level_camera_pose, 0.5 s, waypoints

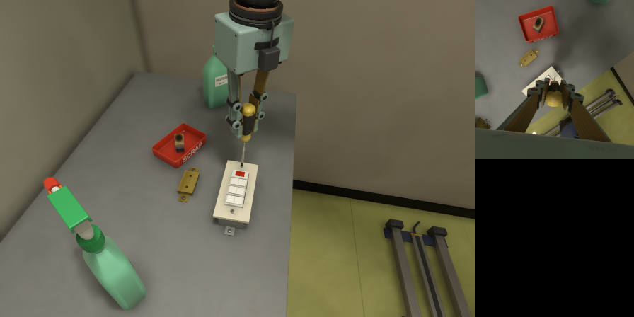R 38 426 499, 0 100 0, 83 0 55, 31. Base. Camera 631, 4 74 67, 100 -5 0
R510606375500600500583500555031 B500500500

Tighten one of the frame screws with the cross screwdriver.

R510607375500600500598500480000
